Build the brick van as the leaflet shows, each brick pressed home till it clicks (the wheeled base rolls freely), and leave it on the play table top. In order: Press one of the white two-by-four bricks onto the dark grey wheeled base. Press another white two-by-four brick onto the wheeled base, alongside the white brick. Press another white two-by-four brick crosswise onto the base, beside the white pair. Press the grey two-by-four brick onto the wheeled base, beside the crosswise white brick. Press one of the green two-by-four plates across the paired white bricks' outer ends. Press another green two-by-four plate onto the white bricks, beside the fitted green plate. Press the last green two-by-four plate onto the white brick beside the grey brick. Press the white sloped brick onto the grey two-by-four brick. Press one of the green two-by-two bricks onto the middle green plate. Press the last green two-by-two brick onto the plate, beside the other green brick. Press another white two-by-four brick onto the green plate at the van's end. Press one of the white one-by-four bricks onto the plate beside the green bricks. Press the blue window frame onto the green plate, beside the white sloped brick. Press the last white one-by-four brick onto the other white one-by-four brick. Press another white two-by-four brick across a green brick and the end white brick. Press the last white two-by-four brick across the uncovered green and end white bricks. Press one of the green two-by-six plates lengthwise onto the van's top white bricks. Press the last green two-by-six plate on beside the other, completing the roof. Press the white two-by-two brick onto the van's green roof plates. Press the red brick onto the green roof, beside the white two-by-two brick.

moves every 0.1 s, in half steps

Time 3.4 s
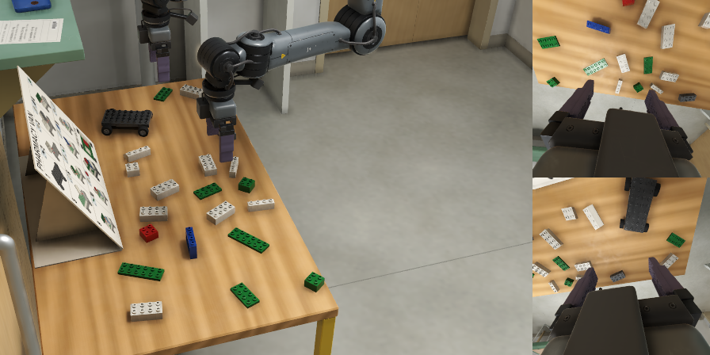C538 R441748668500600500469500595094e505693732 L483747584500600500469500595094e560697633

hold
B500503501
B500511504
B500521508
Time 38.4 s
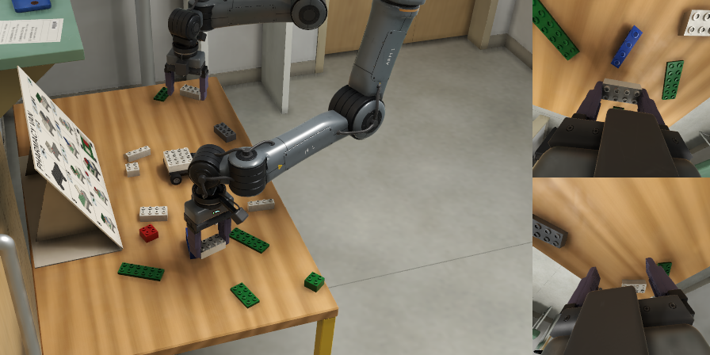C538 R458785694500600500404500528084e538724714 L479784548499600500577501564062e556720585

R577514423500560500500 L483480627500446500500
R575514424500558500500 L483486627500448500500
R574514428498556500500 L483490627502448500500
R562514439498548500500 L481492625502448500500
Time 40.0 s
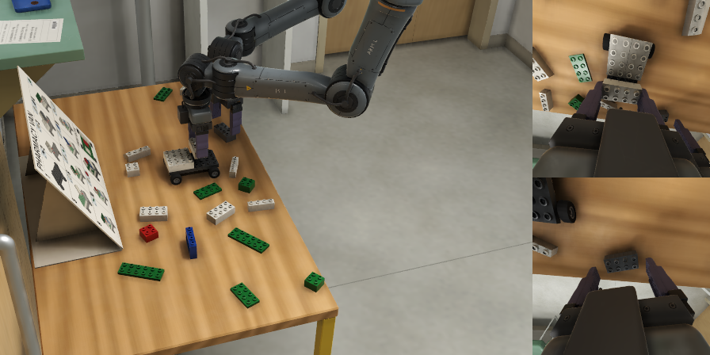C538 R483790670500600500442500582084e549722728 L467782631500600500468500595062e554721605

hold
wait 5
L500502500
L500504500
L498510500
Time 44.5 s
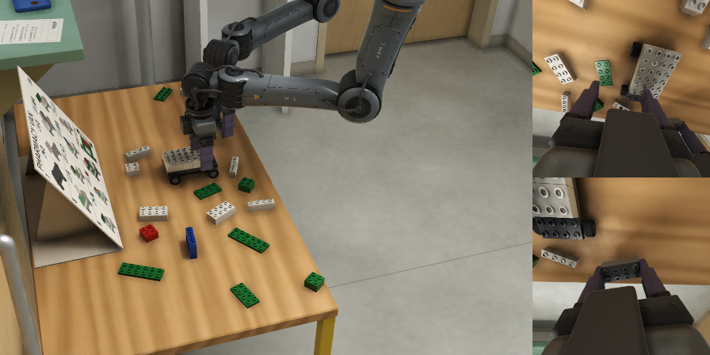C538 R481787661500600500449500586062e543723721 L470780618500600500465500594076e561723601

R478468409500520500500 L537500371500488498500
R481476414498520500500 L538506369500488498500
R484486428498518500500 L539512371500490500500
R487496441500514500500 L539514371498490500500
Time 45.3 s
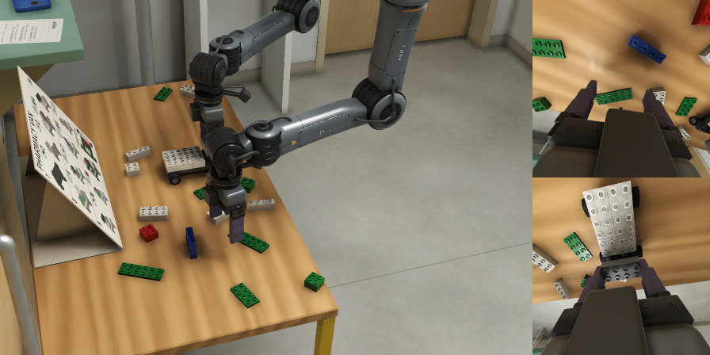C538 R475781633500600500468500595062e529723705 L489785556500600501448499586084e569724597

R498502500 L535520373498490498500
R500502500 L532518378498490500500
L529518399500490500500
L524518423500492500500
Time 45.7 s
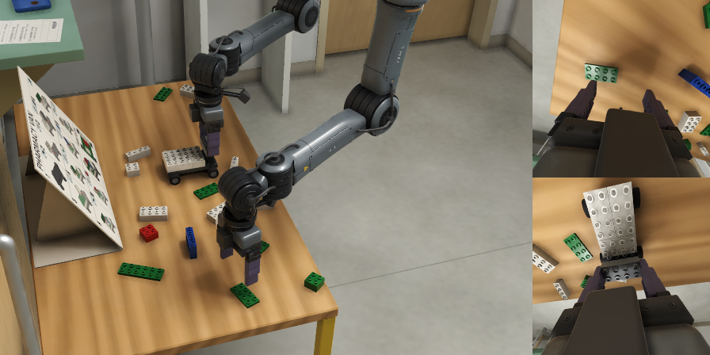C538 R474782633500600500468500595062e529723705 L496789530500600501442499582084e564722589

L515514448
L510512469498498500500
R500500500502502500500 L505508487
L501504496
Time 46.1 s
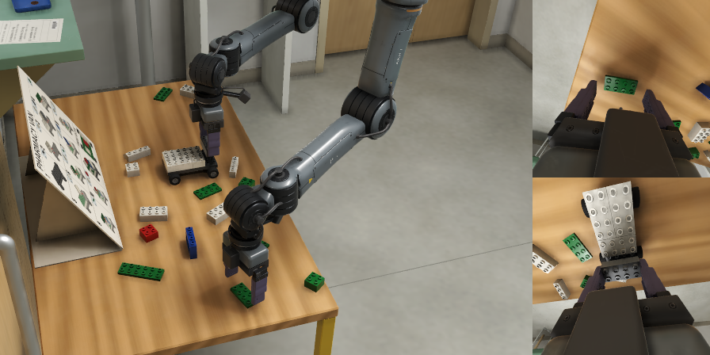C538 R474782633500600500468500595062e529723705 L499792523500600500440500580084e563722585

R500500500500500500500
hold
hold
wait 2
R498502500
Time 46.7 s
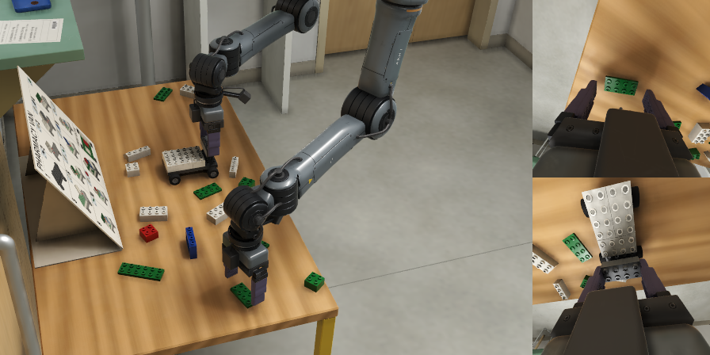C538 R475782633500600500469500595062e529723705 L499792522500600500440500580084e563722584

R498504500
R498510500
R500518500
R498518500
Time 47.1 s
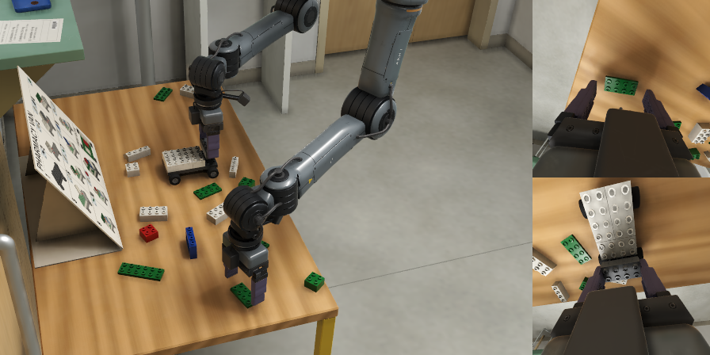C538 R474784633500600500469500595062e528723705 L499792522500600500440500580084e563722584

R498514498
R498512498
R498510498
R498510498
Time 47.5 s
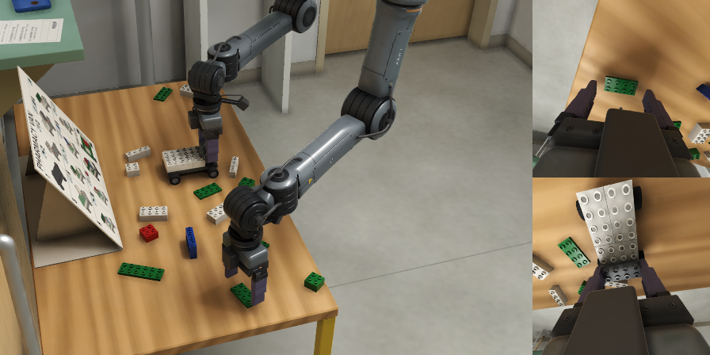C538 R474787633500600500469500595062e527722705 L499792522500600500440500580084e563722584

R498510498
R500514502
R504520507
R511532514
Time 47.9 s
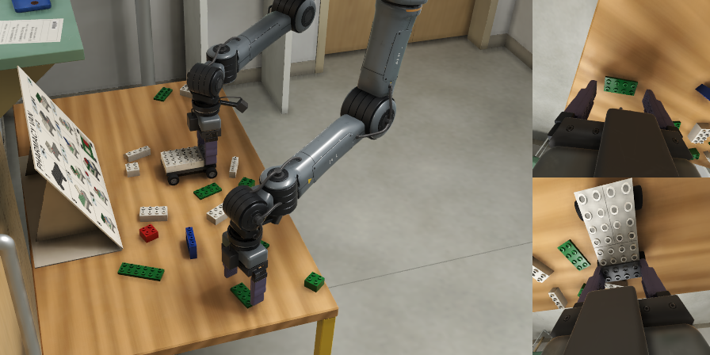C538 R473788633500600500469500595062e527722705 L498792522500600500440500580084e563721584

R516540519
R515538519
hold
hold
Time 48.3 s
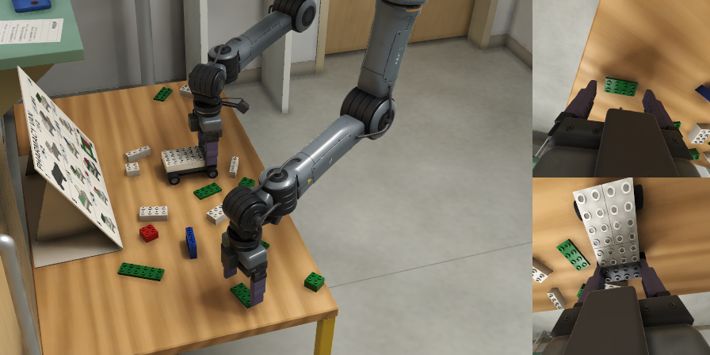C538 R473789633499600499468501595062e527722706 L498792522499600500440500580084e563721584

hold
hold
R507520511 L505510505
R500506502 L505518505
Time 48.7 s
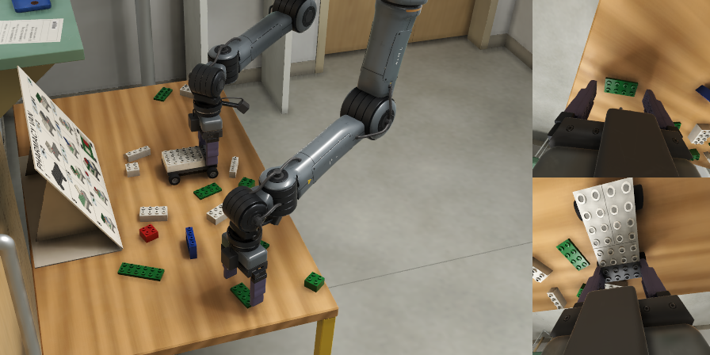C538 R473789633500600499468501595062e527723706 L498793522499600500440500580084e563722584

R498502500 L505522503
L500522500
L500516498
R500502502502502500511 L500510500500500500465
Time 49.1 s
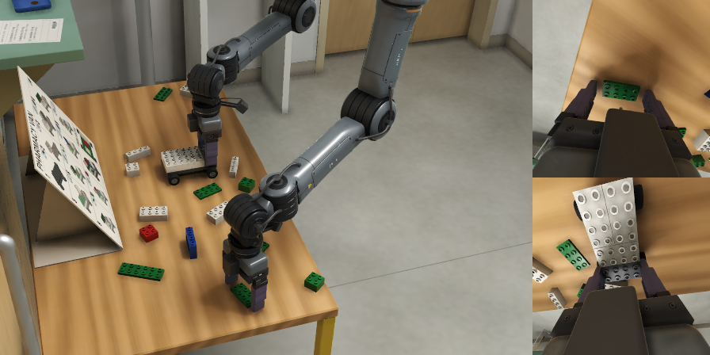C538 R473789633500600500468500595062e527722705 L499797522500600500440500580084e562721583

hold
hold
hold
hold
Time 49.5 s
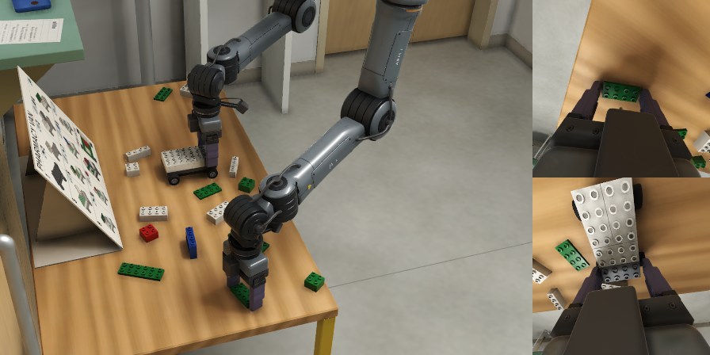C538 R473789633500600500469500595073e527722705 L499798522500600500440500580064e562721583

hold
R502498500 L500498500
R502490500 L497486505500504500500
R500480500 L495474513500512500500
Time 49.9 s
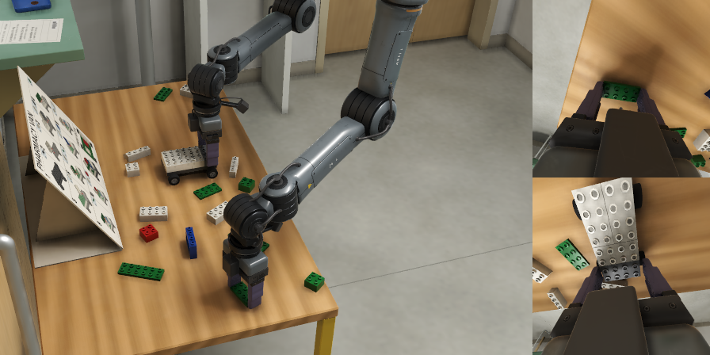C538 R473789633500600500469500595073e527722705 L499797522500600500441500581063e562721583

R495470505 L487470532500530500500
R491468516500502500511 L476472550500548498500
R483474543500510500500 L467476571500566498500
R470482570500516500500 L461478584502580500500
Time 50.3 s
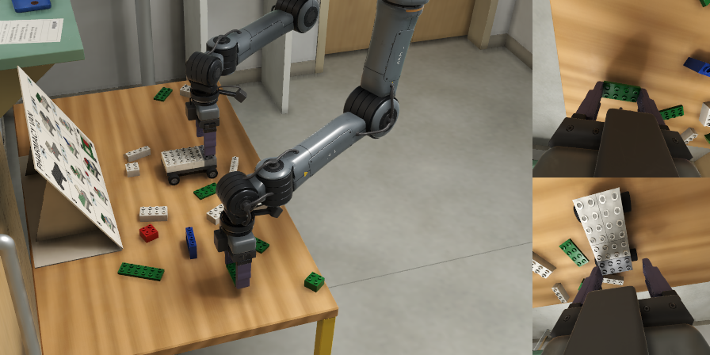C538 R472782635500600500471500596073e529723706 L495791531500600499466501594063e564722587

R458490595500520500500 L461482591502584500500
R451498611500522500500 L458484589500584500500
R450506618500524500500 L458484587500586500500
R448510618502526500500 L458484587502584500500
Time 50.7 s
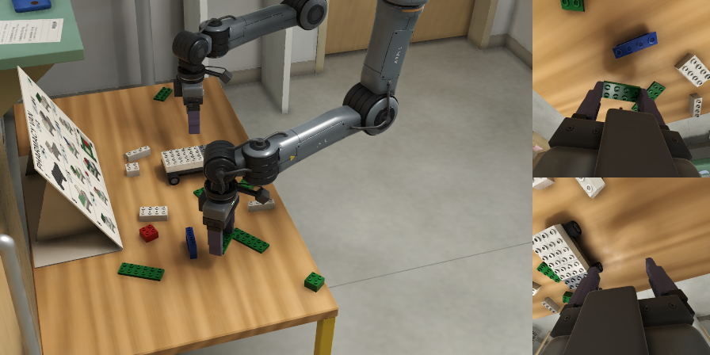C538 R462781657500600500486500599084e535724713 L486787550500600499530501595063e564723591

R446512618502526500500 L458488589502584500500
R447516620500526502500 L458490589502586500500
R449520620500526502500 L460492587502586500500
R448522618502526500500 L460492587500584500500
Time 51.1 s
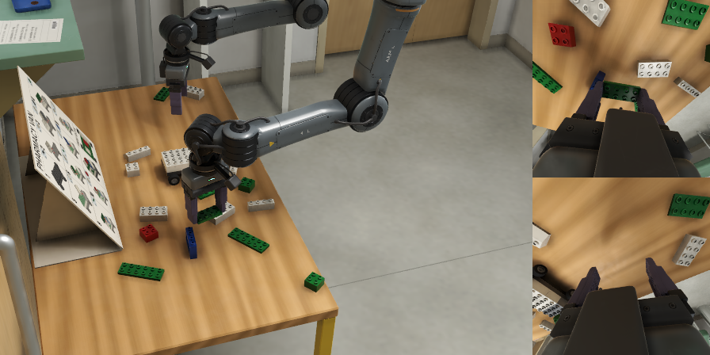C538 R451784684500600500506500600084e535724715 L476784570500600500582500557063e558722593

R447520614502524500500 L458494589500584500500
R450520607500522502500 L456494588502584500500
R459520591500520502500 L458496589502584500500
R469520572500516500500 L458496589502584500500
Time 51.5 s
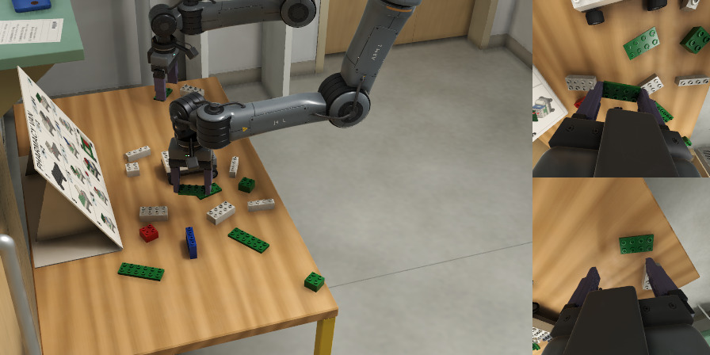C538 R439789711500600500526500596084e528723716 L466782592500600500599500486063e548719593

R480516548500510500500 L460498587502584500500
R488512527502506502500 L460498587500584502500
R495510513 L461498584500582502500
L462500580502576500500
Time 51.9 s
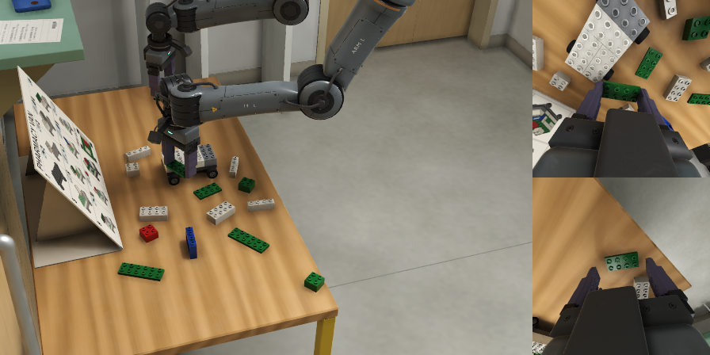C538 R436792718500600500531500595084e525723718 L457782612500600499570500428063e535713592

L468500569502564500500
L475498553500552500500
R502502500 L483500534500534500500
L490500521502520500500
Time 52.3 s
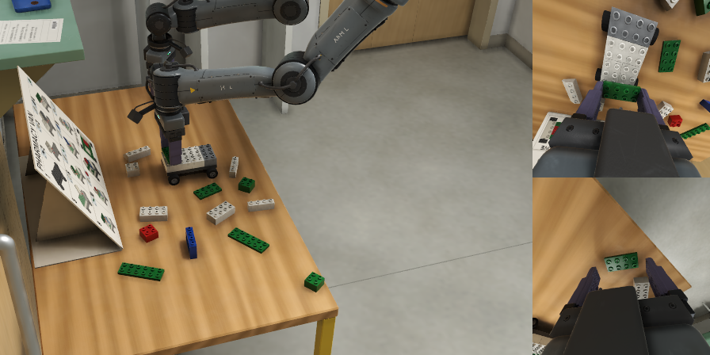C538 R436792718500600500531500595084e525723718 L451782624500600500536500407063e524706594

L496500509502510500500
L499500504
hold
hold
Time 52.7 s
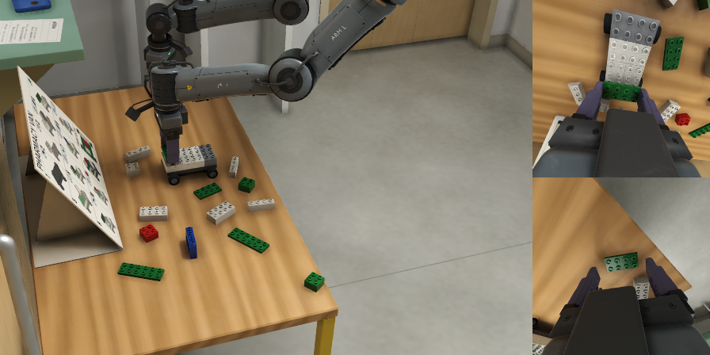C538 R436792718500600500531500595084e525723718 L450782625500600500532500405063e522706594

hold
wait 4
L500502500500502500500
L500504500
L500508498
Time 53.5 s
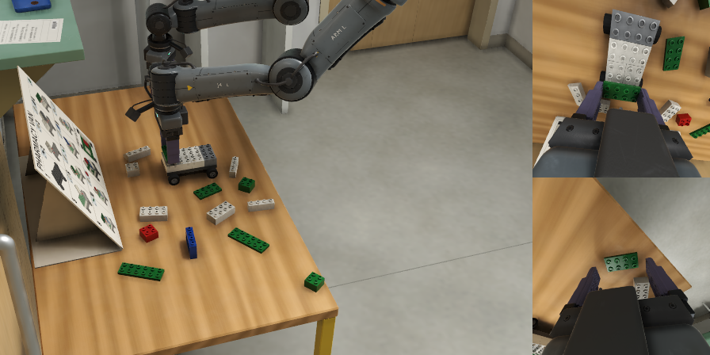C538 R436792718500600500531500595084e525723718 L450783625500600500531500405063e522705594

L500510498
L500512498
L500512500
L504514499
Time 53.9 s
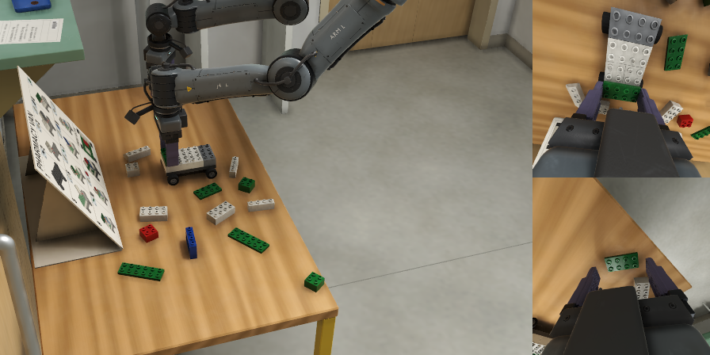C538 R435792718500600500531500595084e525723718 L450784625500600500531500405063e522705593

L510524500
L518534498
L526544498
L528546498500500498500
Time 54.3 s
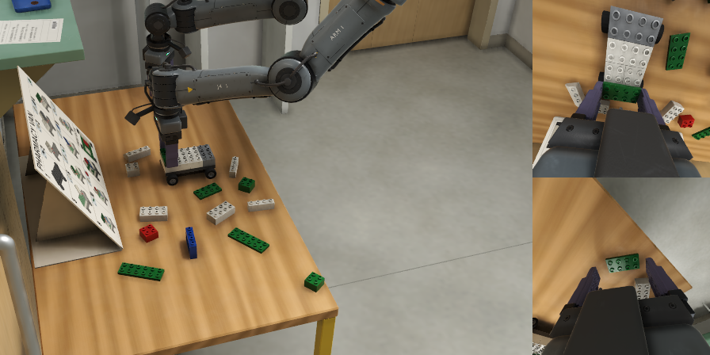C538 R435792718500600500531500595084e525723718 L450785625499600501531501405064e523706593

L526542498
hold
hold
hold
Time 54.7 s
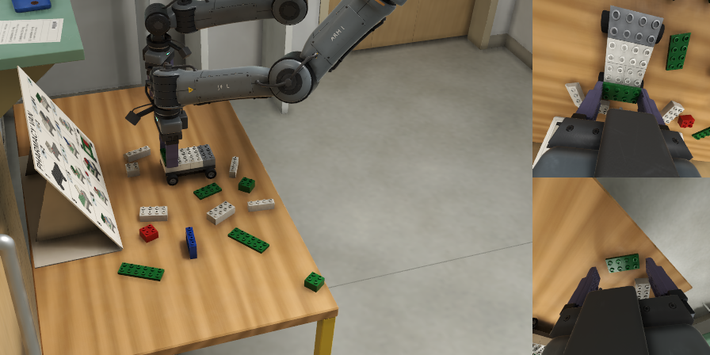C538 R435792718500600500531500595084e525723718 L450785625498600500531501405063e523706592

L514522499
L504508501
L498504502
hold
